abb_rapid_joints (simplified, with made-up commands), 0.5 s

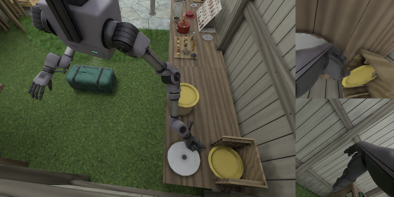R joints -55 14 138 -24 -18 16, 285 -302 1094, 52 -19 -83, 84 26 47, 96, tips 15 -12 123, 26 106 124, 5 106 125, -16 106 122, -40 102 103. L joints -23 38 61 -21 -37 -70, 207 759 897, 24 96 -10, 2 10 99, 18, tips 15 -30 125, 22 -64 125, 5 -63 125, -11 -40 66, -27 -37 59. Torso joints 642. Base. Camera 514 510 1867, -47 -19 -86, -35 94 -2
T_ROB_R: MoveAbsJ [-54.9,14.4,138.3,-24.1,-18.1,16.3], v10, fine, tool0;
T_ROB_R: g_MoveTo 96.0;
T_ROB_R: Set_thumb [15.0,-12.2,123.0];
T_ROB_R: Set_index [25.9,105.5,124.4];
T_ROB_R: Set_middle [5.0,106.4,125.3];
T_ROB_R: Set_ring [-16.1,106.3,121.7];
T_ROB_R: Set_little [-39.7,102.1,103.2];
T_ROB_L: MoveAbsJ [-22.8,38.2,61.4,-21.0,-37.1,-70.5], v10, fine, tool0;
T_ROB_L: g_MoveTo 18.2;
T_ROB_L: Set_thumb [14.9,-30.2,124.5];
T_ROB_L: Set_index [21.9,-63.7,125.3];
T_ROB_L: Set_middle [5.0,-63.2,125.1];
T_ROB_L: Set_ring [-11.3,-40.3,66.1];
T_ROB_L: Set_little [-27.0,-37.4,59.1];
Set_torso [642.3];
Set_base [0.0,0.0,0.0];

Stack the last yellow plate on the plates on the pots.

T_ROB_R: MoveAbsJ [-54.9,14.3,138.3,-24.2,-18.1,16.2], v10, fine, tool0;
T_ROB_R: Set_thumb [15.0,-12.0,123.1];
T_ROB_R: Set_index [25.9,105.4,124.4];
T_ROB_R: Set_middle [5.0,106.3,125.3];
T_ROB_R: Set_ring [-16.1,106.2,121.8];
T_ROB_R: Set_little [-39.7,102.0,103.2];
T_ROB_L: MoveAbsJ [-21.9,38.4,58.5,-21.2,-34.2,-70.6], v30, fine, tool0;
T_ROB_L: Set_thumb [15.1,-30.5,124.6];
T_ROB_L: Set_index [21.9,-63.8,125.3];
T_ROB_L: Set_ring [-11.3,-40.3,66.2];
T_ROB_L: Set_little [-27.3,-37.4,59.2];
Set_base [-0.2,0.0,0.0];
